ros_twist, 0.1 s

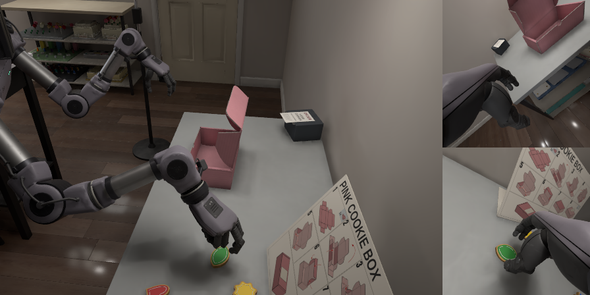R 551 -600 860, 1 2 -100, 64 -77 -1, 56, tips 15 11 124, 24 81 125, 5 82 125, -11 39 66, -27 37 60. L 563 143 925, 0 0 -100, -84 55 0, 70, tips 15 -4 124, 24 -89 125, 5 -89 125, -11 -40 66, -27 -38 59. Base. Camera 345 -1122 1506, 30 77 -56, 94 -35 2

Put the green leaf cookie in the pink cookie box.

right_twist: {linear: {x: 0.002, y: -0.004, z: 0.002}, angular: {x: 0.00, y: 0.00, z: 0.00}}
right_gripper: {position: 0.056}
right_thumb: {thumb_x: 0.000, thumb_y: 0.000, thumb_z: 0.000}
right_index: {index_x: 0.000, index_y: 0.000, index_z: 0.000}
right_middle: {middle_x: 0.000, middle_y: 0.000, middle_z: 0.000}
right_ring: {ring_x: 0.000, ring_y: 0.000, ring_z: 0.000}
right_little: {little_x: 0.000, little_y: 0.000, little_z: 0.000}
left_twist: {linear: {x: 0.000, y: 0.000, z: 0.000}, angular: {x: 0.00, y: 0.00, z: 0.00}}
left_gripper: {position: 0.070}
left_thumb: {thumb_x: 0.000, thumb_y: 0.000, thumb_z: 0.000}
left_index: {index_x: 0.000, index_y: 0.000, index_z: 0.000}
left_middle: {middle_x: 0.000, middle_y: 0.000, middle_z: 0.000}
left_ring: {ring_x: 0.000, ring_y: 0.000, ring_z: 0.000}
left_little: {little_x: 0.000, little_y: 0.000, little_z: 0.000}
cmd_vel: {linear: {x: 0.000, y: 0.000}, angular: {z: 0.00}}
